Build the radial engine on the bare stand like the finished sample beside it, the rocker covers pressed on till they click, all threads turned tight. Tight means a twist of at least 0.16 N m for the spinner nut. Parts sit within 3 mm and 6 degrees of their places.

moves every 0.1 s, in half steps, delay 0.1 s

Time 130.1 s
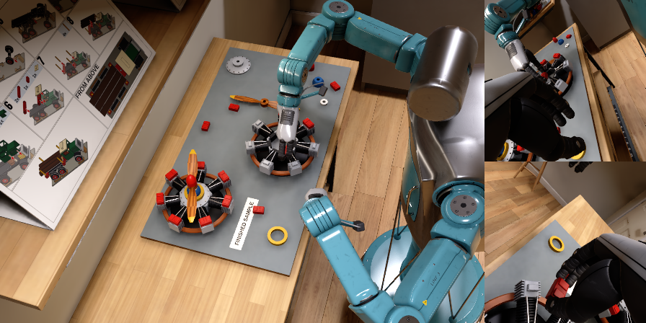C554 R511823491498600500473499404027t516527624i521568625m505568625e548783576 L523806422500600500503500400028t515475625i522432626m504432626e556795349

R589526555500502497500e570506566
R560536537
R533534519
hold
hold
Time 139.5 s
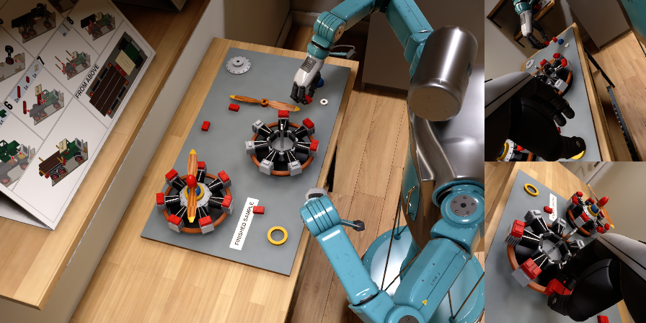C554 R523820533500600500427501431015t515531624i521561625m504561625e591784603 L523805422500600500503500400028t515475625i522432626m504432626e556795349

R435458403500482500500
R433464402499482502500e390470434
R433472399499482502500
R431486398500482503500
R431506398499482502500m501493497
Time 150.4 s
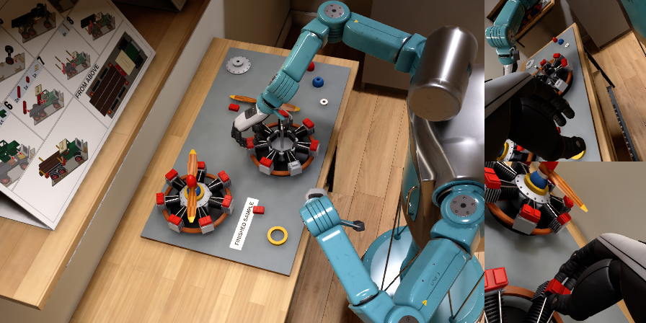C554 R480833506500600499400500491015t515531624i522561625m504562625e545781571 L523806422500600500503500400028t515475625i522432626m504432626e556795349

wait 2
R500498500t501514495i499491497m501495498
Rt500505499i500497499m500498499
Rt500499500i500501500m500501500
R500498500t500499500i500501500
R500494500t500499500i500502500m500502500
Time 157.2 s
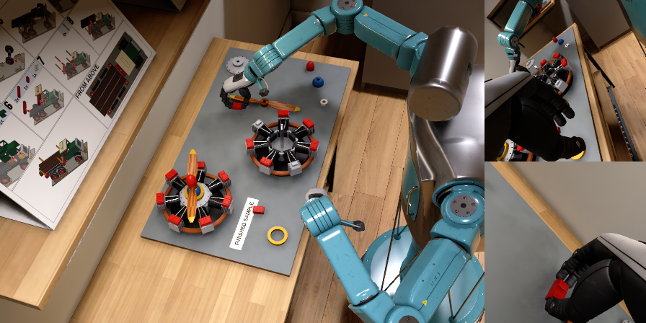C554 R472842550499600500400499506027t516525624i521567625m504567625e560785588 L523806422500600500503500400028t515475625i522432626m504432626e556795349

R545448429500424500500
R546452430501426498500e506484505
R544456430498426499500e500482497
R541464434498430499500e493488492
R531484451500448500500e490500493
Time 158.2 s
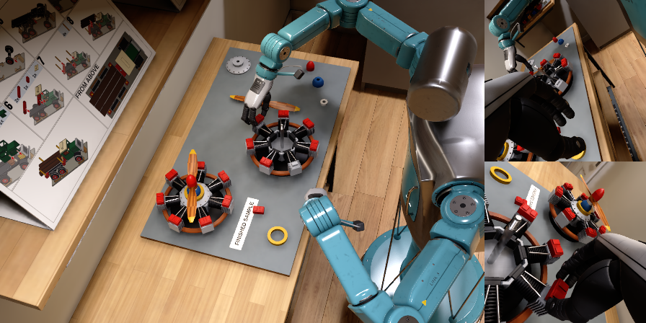C554 R488829526499600500432499427027t516525624i521567625m504567625e560783588 L523805422500600500503500400028t515475625i522432626m504432626e556795349

hold
R499506502
R499512502500502500500
R499516502
R500514500
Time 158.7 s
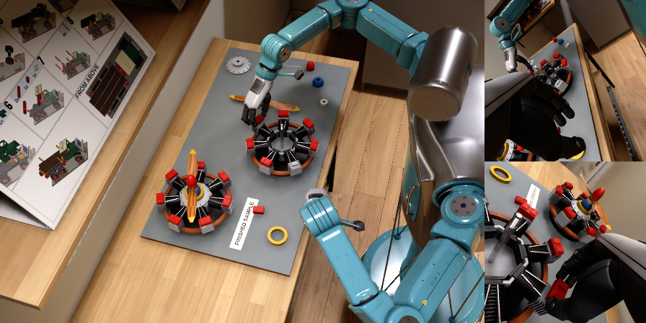C554 R488831526499600500432499427027t516525624i521567625m504567625e560784588 L523806422500600500503500400028t515475625i522432626m504432626e556795349

R500512500
R500508500
R500504500
hold
hold
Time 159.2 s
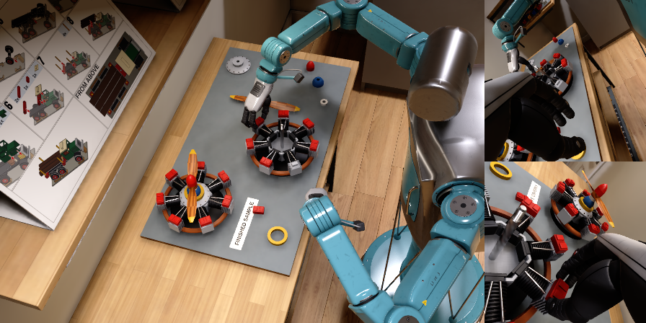C554 R488833526499600500431499427027t516525624i521567625m504567625e560784588 L523806422500600500503500400028t515475625i522432626m504432626e556795349

Rt501510498i500495499m500496499
R500500500t501500500i500499500m500499500
Rt500499500i500501500m500501500
R500498500t500499500i500502500m500502500
R500494500t500499500i500502500m500503500
R500488500t500498500i500503500m500503500
R500482500t499496500i500504500m500505500
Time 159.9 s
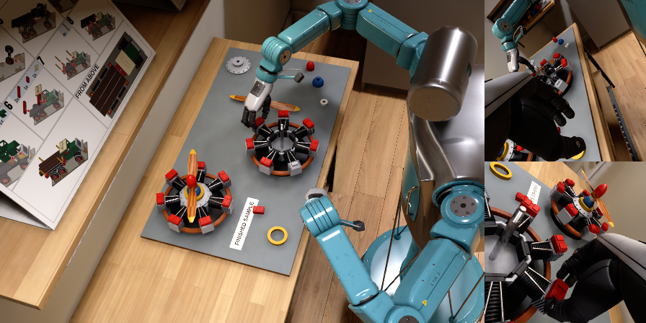C554 R488833526499600500431500427031t516523624i521570625m504569626e560784588 L523806422500600500503500400028t515475625i522432626m504432626e556795349

R498476499
R489482492
R480490480500500497500i500501500
R475500477
R478504479
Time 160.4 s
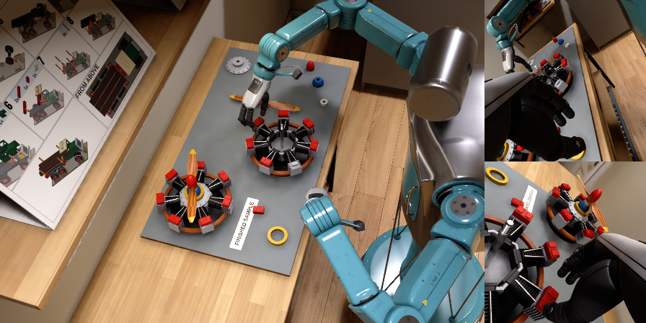C554 R485828523500600500431500427040t515519624i521574625m504574626e556783585 L523806422500600500503500400028t515475625i522432626m504432626e556795349

R487510488
R495514496
R500522500
R500524500
R502524501
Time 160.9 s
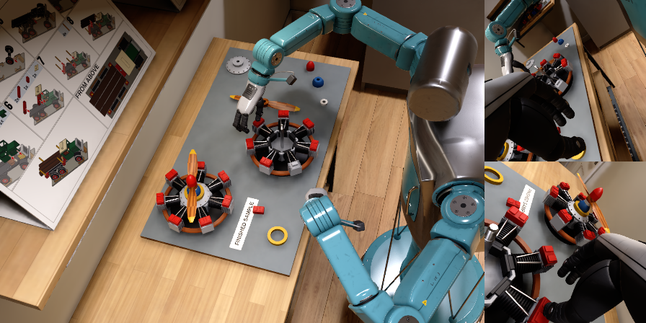C554 R482830521500600500431500427039t515520624i521574625m504574626e555784583 L523805422500600500503500400028t515475625i522432626m504432626e556795349

hold
hold
R502504501t501499501 L483514517500502500500t500502500i499498500m500498500
R503486502e505486504 L465530534500504500500
R513470502 L445548554500508500500
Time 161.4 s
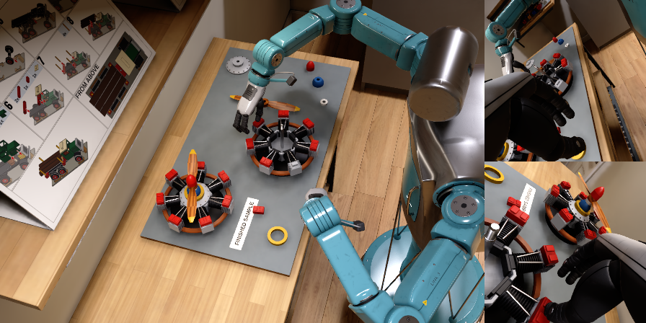C554 R483831521501600501431501427039t514520624i521574625m504574626e554784583 L522806423500600500503500400029t515475625i521431626m504432626e555795350

R529456501 L436558567500510500500
R552444503 L431564574500510500500
R568434505 L427568576500510500500
R578428505 L427568576500510503500
R576430504 L427566576500510503500
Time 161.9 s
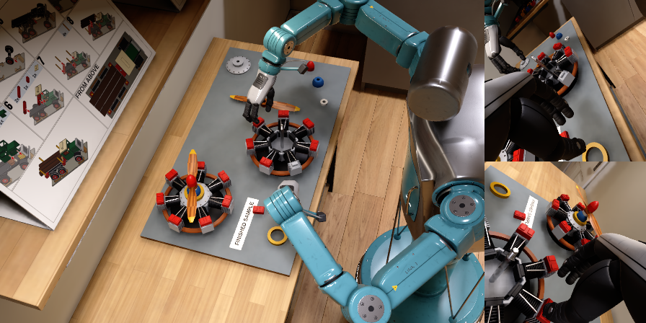C554 R492819522500600500431500427040t515519625i521574625m504574626e561778588 L505821439501600500494500400032t515477625i521430626m504430626e542802366

R564442504 L427566576500510503500
R548458503 L430566572500510503500
R524478501 L447558555500508503500
L467546535
L483526517500502500500
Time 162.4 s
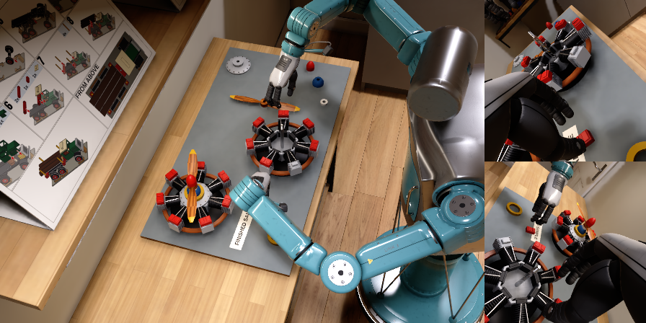C554 R507806523500600500431500427040t515519625i521574625m504574626e569775593 L487839459500600500485500401032t515477625i521430626m504430626e532807391

R500500500 L494510505
hold
L498500499500500503500
L498500499
hold
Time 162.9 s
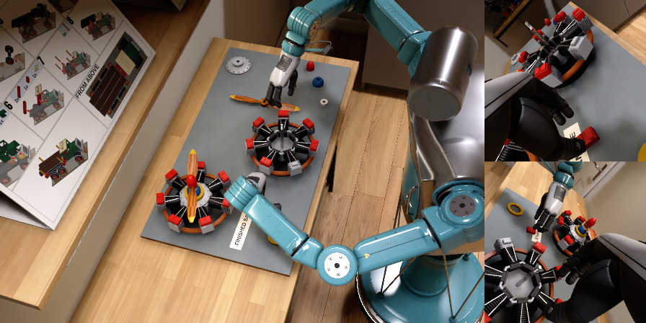C554 R507806523500600500431500427040t515519625i521574625m504574626e569775593 L486841460500600500484500401032t515477625i521430626m504430626e532808392

L502510501
L500530503
L499544502e504514501
L500544500
L500534500t500493500i500507500m500506500
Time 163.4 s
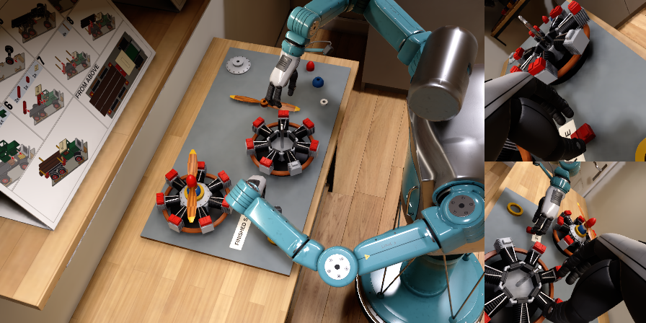C554 R507806523500600500431500427040t515519625i521574625m504574626e569775593 L485848460500600500484500401032t515477625i521430626m504430626e532810392

L500522500
L498510499t500493499i500507499m500506499
L500504500t500494499i500507499m500506499
L500502500t500495500i500506500m500506500
Lt501500500i500501500m500499500
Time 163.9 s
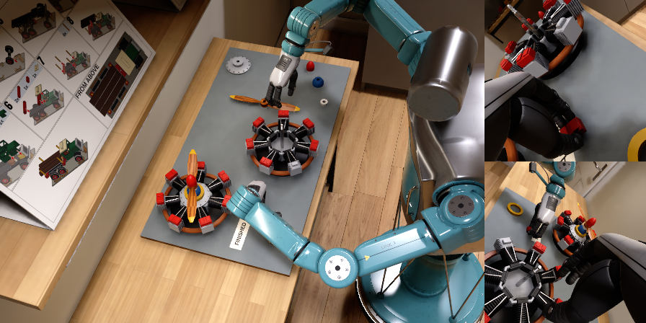C554 R507806523500600500431500427040t515519625i521574625m504574626e569775593 L485852460500600500484500401017t515470625i521438626m504438625e533812393

Lt501492498i500504498m500501499
Lt502484495i500508497m500503498
Lt502480493i500512496m500506498
hold
Li499514495m500508497
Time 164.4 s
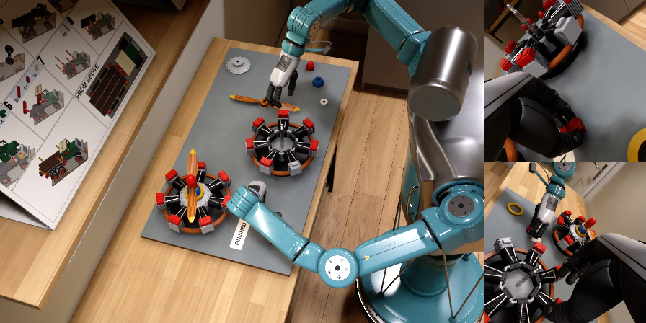C554 R507806523500600500431500427040t515519625i521574625m504574626e569775593 L485852460500600500484500401015t515468624i522438625m504437625e533812393

L500496500t501482494
L503472502500498500500
L509442509500494500500
L529418528500484500500
L551410549500472500500
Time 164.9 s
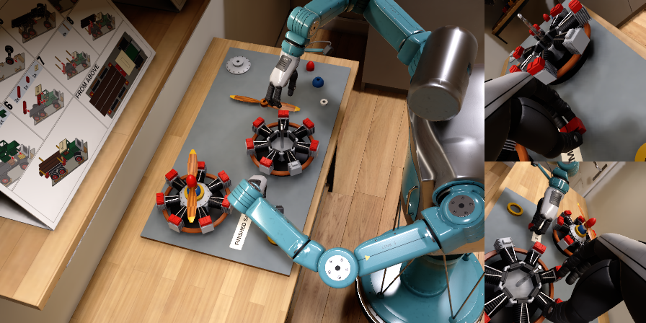C554 R507806523500600500431500427040t515519625i521574625m504574626e569775593 L488842463500600500490500401015t515468624i521439625m503438625e532808391

L569414565500464500500
L580428573501458498500e493470500
L587446581501454498500e489472515
L585466580501454498500
L563502559501466498500
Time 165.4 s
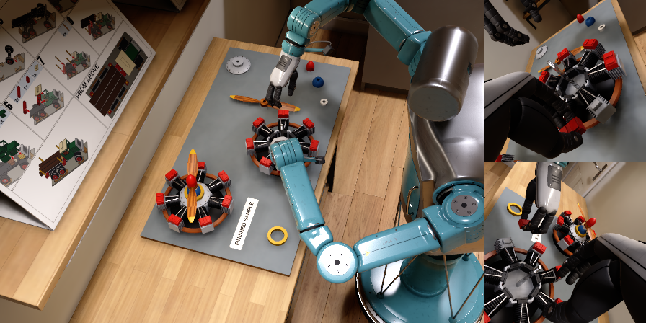C554 R507806523500600500431500427040t515519625i521574625m504574626e569775593 L506825480499600499523500403015t515468624i521439625m503438625e531803391

L537532534501480498500
L515532513
L504512505501498498500
hold
L500500500
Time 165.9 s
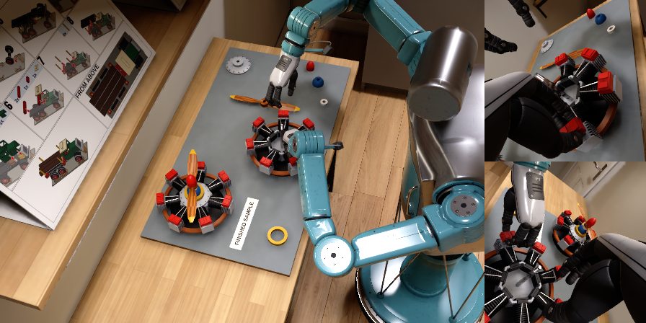C554 R507806523500600500431500427040t515519625i521574625m504574626e569775593 L513829487500600500535500406015t515468624i521439625m503438625e530804396

hold
L500504500502498501500
L500510500500496503500
L500514500
L500514500
L500514500
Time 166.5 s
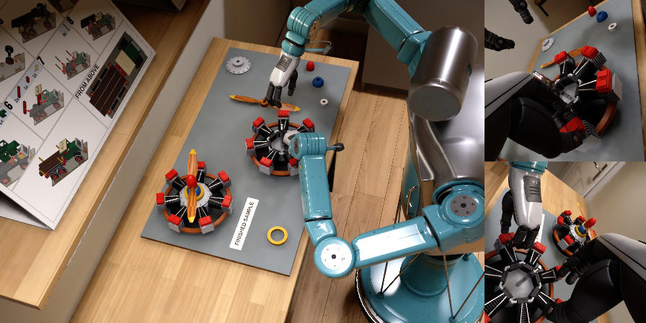C554 R507806523500600500431500427040t515519625i521574625m504574626e569775593 L513832487499600500537501407015t515468624i521439625m503438625e530806395

L500512500
hold
L501504498500498500500
L501502498
hold
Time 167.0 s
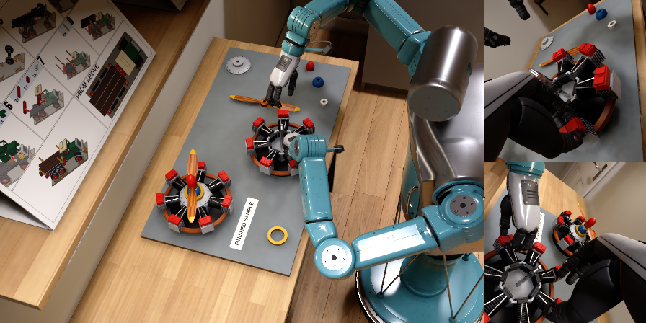C554 R507806523500600500431500427040t515519625i521574625m504574626e569775593 L513833487499600501537501407015t515468624i521439625m503438625e531807395

hold
L500500500t501490497i500507498m501504499
Lt500501500i500501500m500501500
Li500499500m500499500
L501498498t500501500i500498500m500498500
L501494498t500501500i500498500m500498500
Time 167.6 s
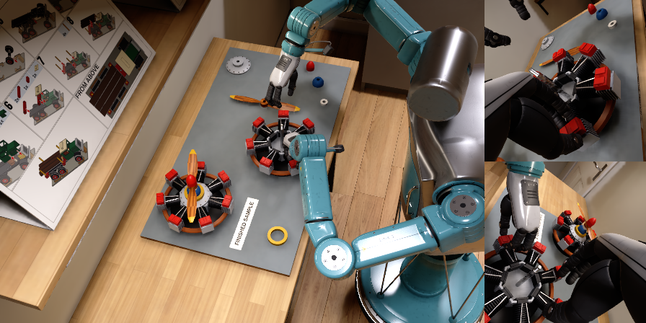C554 R507806523500600500431500427040t515519625i521574625m504574626e569775593 L513833487499600500537501407018t514470624i521437626m504436626e531807395

L500488500t500502500i500497500m500497500
L500480500t500505500i500495500m500496500
L499476502
L495482511t501503500
L489490522500500497500
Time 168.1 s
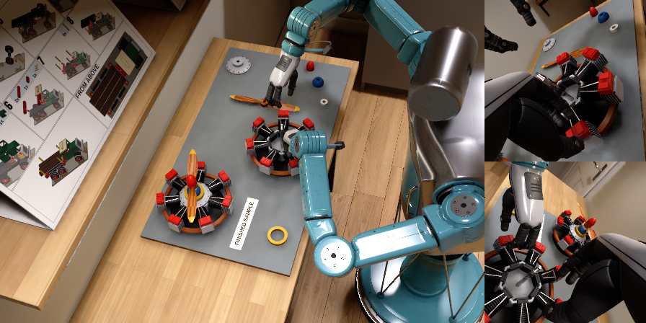C554 R507806523500600500431500427040t515519625i521574625m504574626e569775593 L513829487499600500538501407028t514474624i521432626m504432626e530805396

L488498526
L491504523
L495510514
L496514505
L500520500
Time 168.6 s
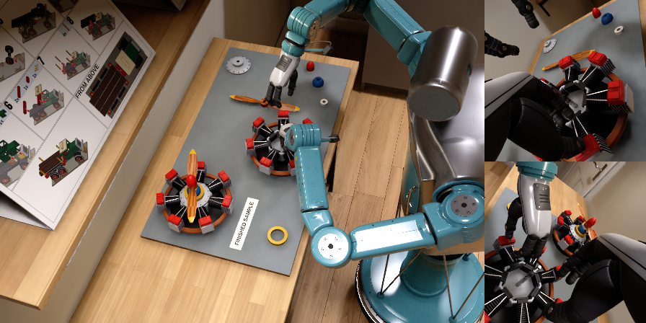C554 R507806523500600500431500427040t515519625i521574625m504574626e569775593 L511830492500600500537500407029t515475624i521431626m504431626e529804401

L500528500
L498528499
hold
Lt500499501
hold
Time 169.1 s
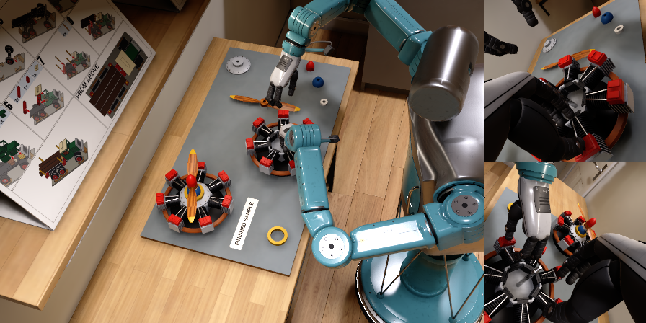C554 R507806523500600500431500427040t515519625i521574625m504574626e569775593 L511830492500600500537500407029t515475624i521431626m504431626e529804402

hold
R488508523500508500500t500496500i500505500m500504500 L500508497
R477516548500516500500e519502511 L499492494
R467526575500524500500 L497480480
R463532592500530500500 L497472460
R458538601500536500500 L493468428
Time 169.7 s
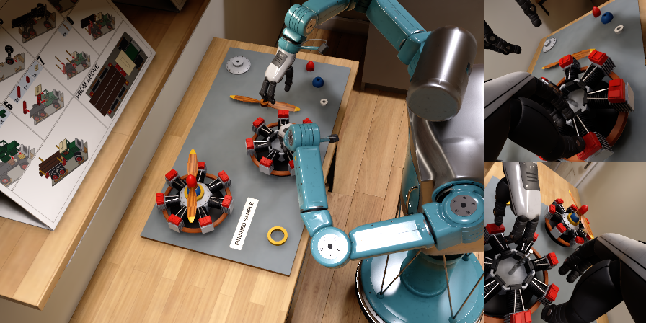C554 R503809532500600500424500435047t515516625i522578625m504578626e572776595 L511828490500600499537499407028t515474625i521431626m504431626e529803400

R456538604500536500500 L488468405
R456538604502536501500 L486466391e523482408
R456538604502536501500 L487464389
R456538604502536501500 L487462389
R456540604500536500500e502508501 L487466389
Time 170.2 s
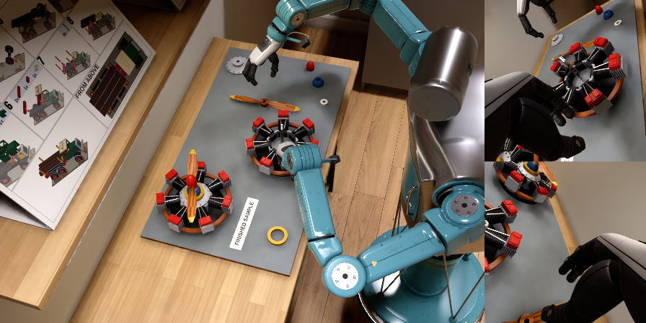C554 R491820561500600499406500465048t515515625i522579625m504578626e578782599 L508818463500600501538501407028t515474625i521431626m504431626e536799375

R454538603500536500500e492504497 L487466389
R456538601502536501500e485504494 L487466389
R457538603502536501500 L487464389
R456538604502536501500 L486466393
R454538603502536501500 L489472413
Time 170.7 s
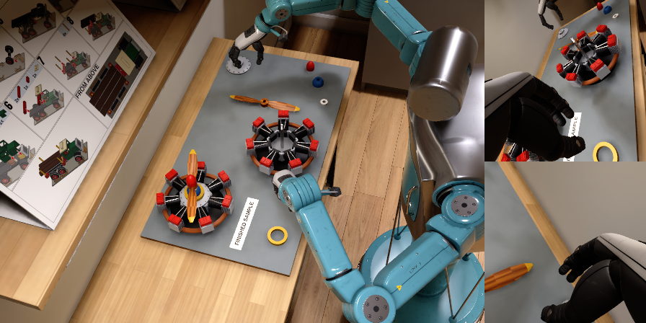C554 R480829586500600499400500494048t515515625i522579625m504578626e576783598 L505810437500600500537501407028t515474625i521431626m504431626e545796361

R456538597502534501500 L492480437
R468536574502526501500 L496490468
R479530546502516501500
R487518521 L500500500
R495506506500502500500
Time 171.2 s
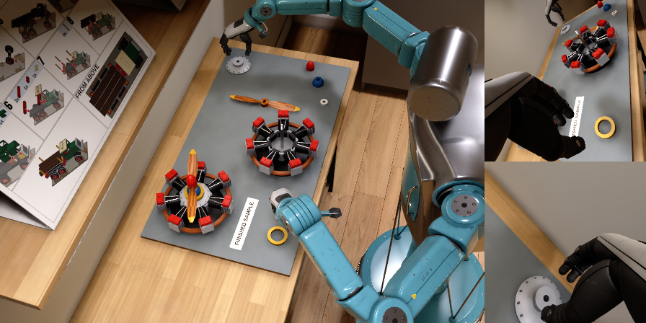C554 R471839608500600499402500520048t515515625i522579625m504578626e565787592 L503805423500600500537500407028t515474625i521431626m504431626e550794354

hold
hold
hold
hold
R498520499502500501500
R498540499
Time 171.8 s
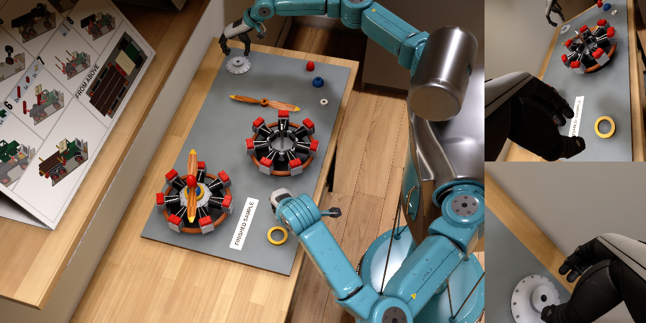C554 R471839608500600499402500520048t515515625i522579625m504578626e565787592 L503805423500600500538500407028t515474625i521431626m504431626e550794355

R498548499
R500538500t500505500i500497500m500497500
R500526500t500507500i500495500m500494500
R500516500
R500508500t500506500i500495500m500494500
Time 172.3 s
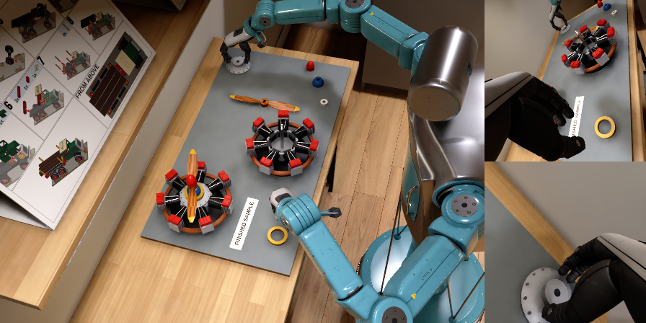C554 R470848608500600500402500520042t515519625i521576625m504575626e565791591 L503805423500600500538500407028t515474625i521431626m504431626e550794355

Rt500505500i500495500m500494500
Rt500505500i500495500m500494500
Rt500500499i500495500m500500499
Rt500503499i499500500m500498499
Rt500509498i499498499m500497498
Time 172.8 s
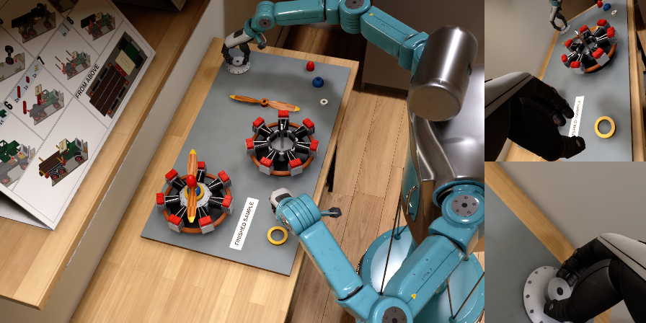C554 R470849608500600500402500520033t515522625i521569626m504570625e565791591 L503806423500600500538500407028t515474625i521431626m504431626e550794355

Rt501514498i499495499m500495499
Rt500512498i500495499
Rt500510498
R502490494i500494499e505486504
R505472484
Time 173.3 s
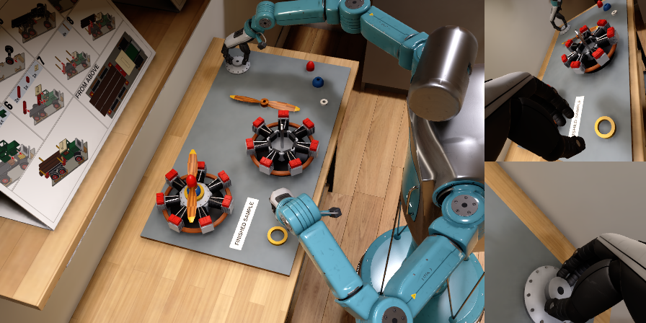C554 R471849608500600500402500520031t516524625i521570625m504570626e565791592 L503806423500600500538500407028t515474625i521431626m504431626e550794355

R514454458
R526448424
R533446400t500511497m501494498
R538448391t500513497i500493498
R539448390t500514497i500492498m501493498
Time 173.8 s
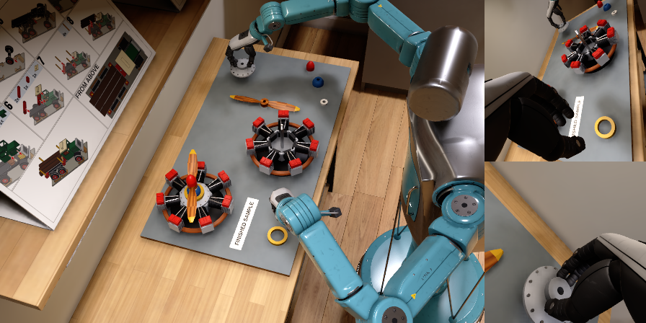C554 R477836588499600501402499520031t515524624i521570625m504570626e573784596 L503805423500600500538500407028t515474625i521431626m504431626e550794355

R539448390m500493498e506476502
R536450390
R537452388
R537452388
R537450388
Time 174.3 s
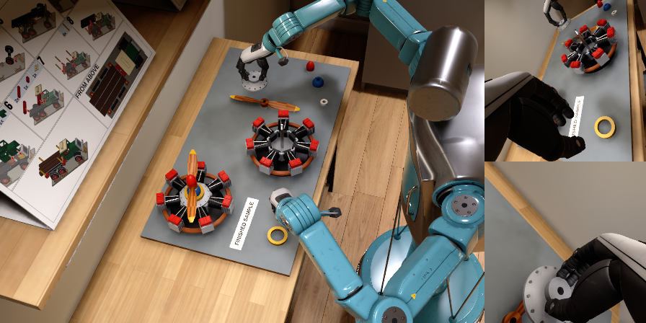C554 R486824562499600501402499521030t515524625i521569625m504570626e574780596 L503806423500600500538500407028t515474625i521431626m504431626e550794355

R537454388e463466473
R537454388
R538458387
R538460387
R538464387e447458444 Le501500498
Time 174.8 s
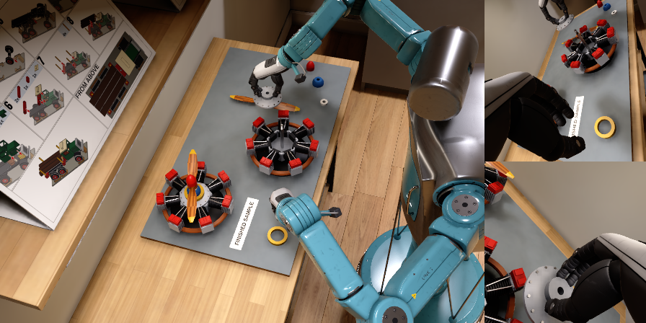C554 R497811530499600500402499521030t515524625i521569625m504570626e561771587 L503806423500600500538500407028t515474625i521431626m504431626e550794355

R539470385e447454434
R534488403
R521514434
R510524465
R505516486
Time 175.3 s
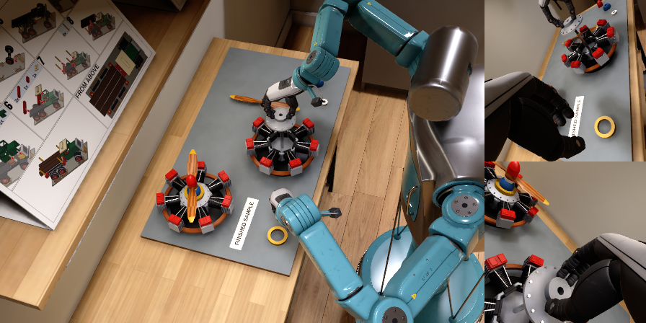C554 R504810509500600500402500520030t515524625i521569625m504570626e552764575 L503806423500600500538500407028t515474625i521431626m504431626e550794354

hold
hold
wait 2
R499504502501500498500
R498508503503500500500
R499512502
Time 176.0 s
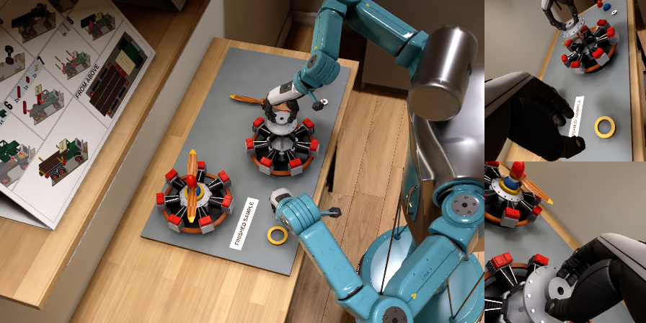C554 R505811509500600500402500520030t515524625i521569625m504570626e551765574 L503805423500600500538500407028t515474625i521431626m504431626e550794354

R500512500
R500512500
R500510500
R500510500
R500512500
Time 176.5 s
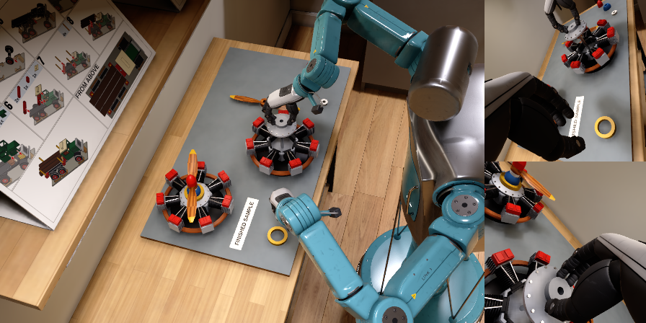C554 R504815509500600501402500520030t515524625i521569625m504570626e550767574 L503806423500600500538500407028t515474625i521431626m504431626e550794354

R500512500
R500512500
R500510500
hold
hold
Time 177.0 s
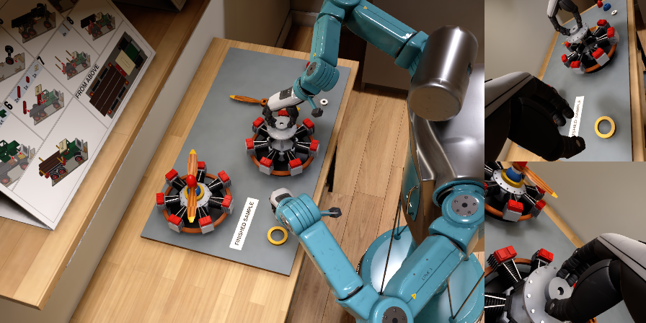C554 R504817509500600501402500520030t515524625i521569625m504570626e550768574 L503805423500600500538500407028t515474625i521431626m504431626e550794354

R500500500
hold
hold
R500510500
R500528500
R500540500
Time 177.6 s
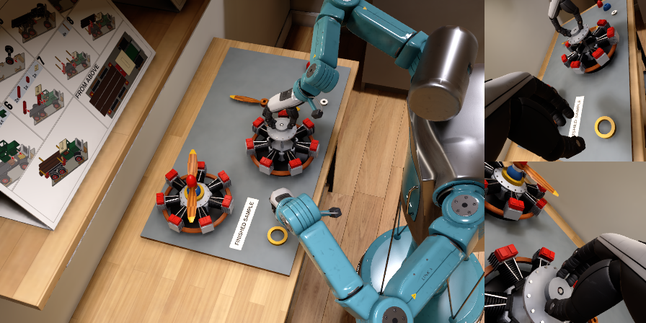C554 R504819509500600501402500520030t515524625i521569625m504570626e549769574 L503805423500600500538500407028t515474625i521431626m504431626e550794354

R500544500e494518498
R500542500e496514499
R500544500 L500500500
R499534502t502514496m500494498
R500522500t501512497i499494498
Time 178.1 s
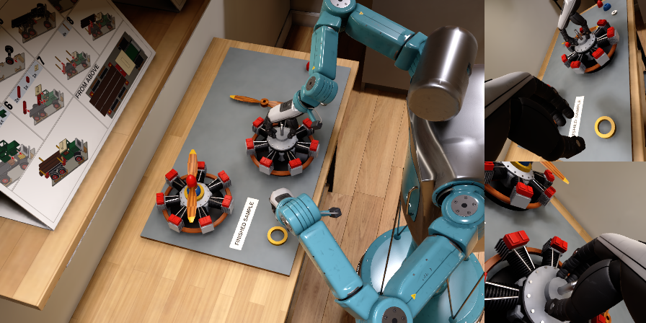C554 R505831509500600501402500520030t515524625i521569625m504570626e548774574 L503805423500600500538500407028t515474625i521431626m504431626e550794354

R500510500t501510498i499496499m500495499
hold
Rt500511498i500495499
Rt500510498m501496499
hold
Rt500508498i500496499m500497499 L499506502t500502500i500498500m500498500
R500500500t500502500i500499500m500499500 L496526512500496500500t500508500i500493500m500492500
R500498500t500499500i500501500m499500500 L491554526500492500500t500513500i500488500m500487500
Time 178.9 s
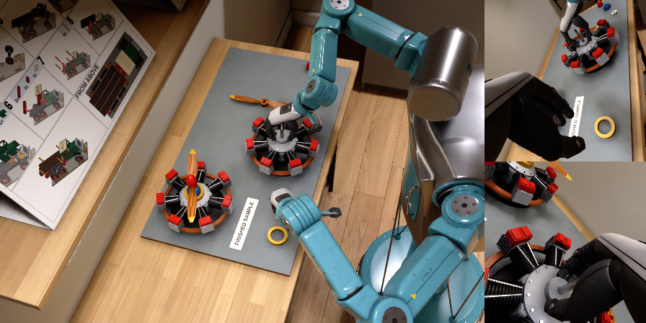C554 R504832509500600501402500520031t516524624i521570625m504570626e548775574 L503807423500600500538500407030t515475625i521430626m504430626e550795355

Rt500499500i500501500m500501500 L486582539500486500500t500517500i500484500m500484500
Rt500498500i500502500m500502500 L485602548500482500500
R500498500t500498500i500503500m500503500 L485610551499480502500
R500494500t500494500i500507500m500507500 L486608549500482503500t500503499e497544518
R500488500i500505500 L489590539502486501500
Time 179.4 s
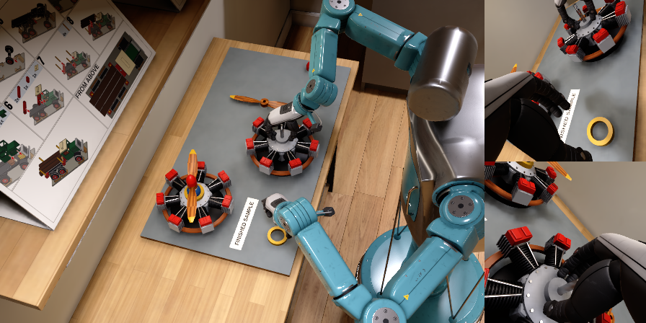C554 R504832509500600501402500520036t516521625i521572625m504572626e548775574 L500828433500600500549499413064t515493625i521414626m504414626e550804358

R500478500t499496500m500504499 L494566525500492500500
R500460500 L497534510500496500500
R499442504
R501422516500496500500m501500500e522460511
R503414537500494500500e538462533
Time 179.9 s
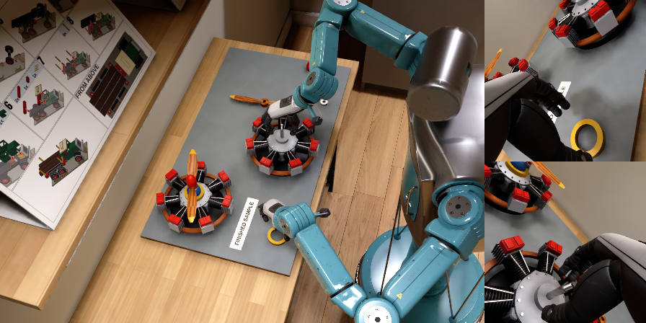C554 R504822509500600501402500520046t515516625i521577625m503578625e550769575 L498842439500600500555500417066t515494624i521413626m504413626e549810360

R507430572500490500500e562486560
R508454600498486499500e583510580
R511472614498484499500e593524580
R510478609498486499500e591528569
R508484588498488499500e575524550
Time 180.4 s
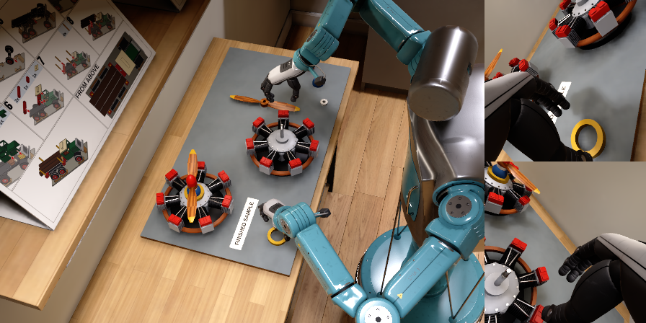C554 R507808532500600500400500509047t515516625i521577625m504578625e571771593 L498842439500600500555500417066t515494624i521413626m504413626e549810360

R506488564500490500500
R502494534
hold
hold
R500500500
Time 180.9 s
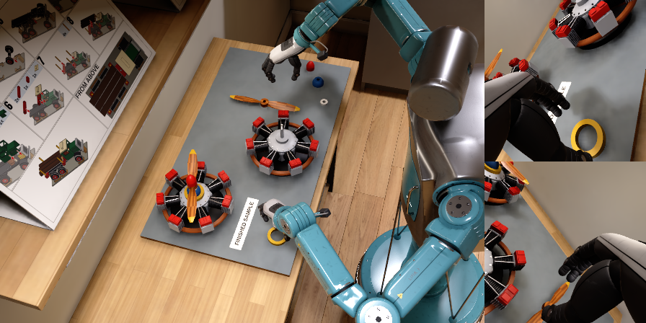C554 R507805543500600500400500503047t515516625i521577625m504578625e578773597 L498842439500600500555500417066t515494624i521413626m504413626e550810360

hold
L499512502
L499532502
L499542502
L500542500t500498501m500501500
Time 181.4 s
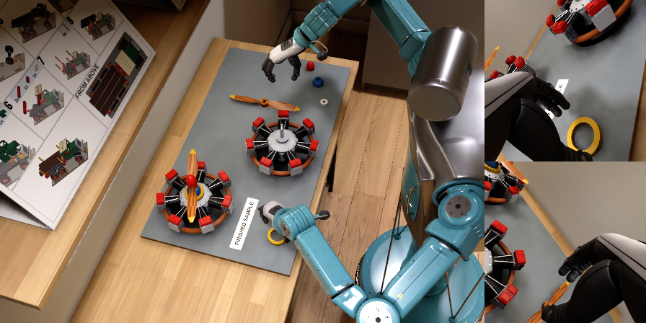C554 R507806543500600500400500504047t515516625i521577625m504578625e578773597 L498847439500600500555500417066t515494624i521413626m504413626e550812360

L500532500t500494501i500504500m500505500
L500522500t500494500
L500510500t500497500m500505500
L500504500t500497500i500504500m500506500
Lt500497500i500505500m500506500
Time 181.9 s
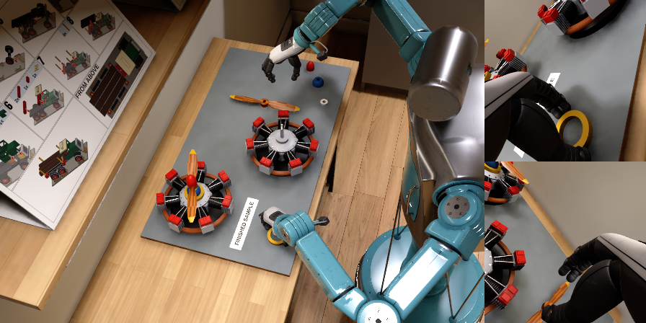C554 R507805543500600500400500504047t515516625i521577625m504578625e578773597 L498852439500600500555500417055t515488625i521417626m504419626e551815360

Lm500506500
Lt500501500i500505500m500501500
Li500505500
L500500500i500506499
Lt500496499i500502499m501503499
